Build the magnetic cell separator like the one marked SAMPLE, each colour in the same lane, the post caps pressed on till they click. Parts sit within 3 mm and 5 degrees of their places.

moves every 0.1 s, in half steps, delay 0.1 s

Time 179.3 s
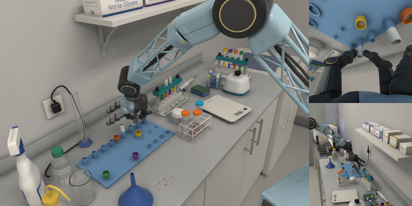C529 R474649496498587550400501495013t500480676i530623658m500516678r470624658e551521406

R500478500i500492506m500486494r500492506
R503464501i500492506r500492506
R503454501i500492505r500492506
R501450502i500492505r500492505
R508444509i500492505r500492505
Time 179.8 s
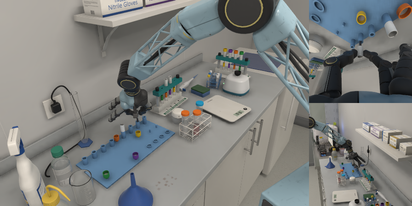C529 R474641496498587550400500495012t500480675i530610668m500516678r470611668e556517406

R520442520i500492505
R541444538i500492505r500494503
R556448554i500492504
R571450569r500495503
R576450577r500495502
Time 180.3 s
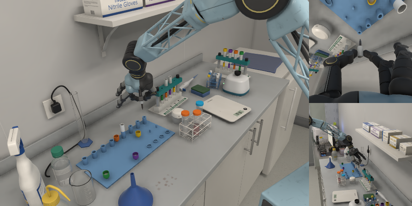C529 R484626506498587550400500495012t500480675i530598675m500516678r470601673e567509410

R578450580498502501500i500497501e547478525
R579452582
R578454583r500497501
R576454584501500502500
R574460588
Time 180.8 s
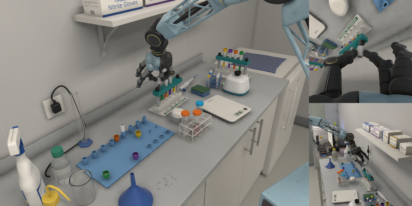C529 R505613528498587549400500496012t500480675i530595676m500516678r470596676e580504417

R568468594
R555484596
R539500589
R523522573
R512536552
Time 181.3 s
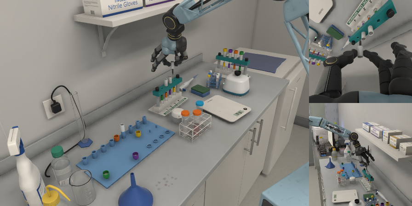C529 R520608552497587549400499496012t500480675i530595676m500516678r470595676e583508431

R504540528
R501534509
R501520502
R500508500
hold
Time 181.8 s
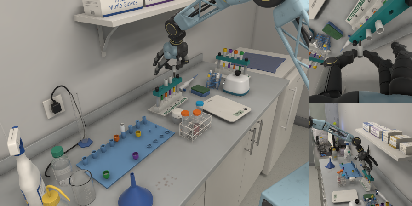C529 R521617558497587549400499496012t500480675i530595676m500516678r470595676e581511434

hold
hold
R499508498501498502500
R499516498503498501500
R499520498502498499500
